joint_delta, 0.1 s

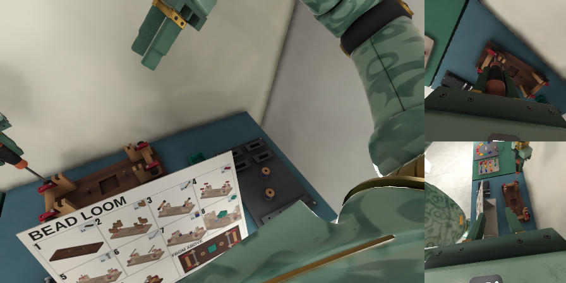R joints 97 49 -63 107 148 -90 1, 415 -99 468, 0 71 -70, 100 0 0, 44. L joints 104 30 -114 64 134 -92 76, 587 254 235, 1 0 -100, 32 -95 0, 29. Torso joints 421. Base. Head -31 50. Camera 107 -39 607, 55 -32 -77, -51 -86 0

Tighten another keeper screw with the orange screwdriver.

L521494455506522532762490 B500500500 E500500
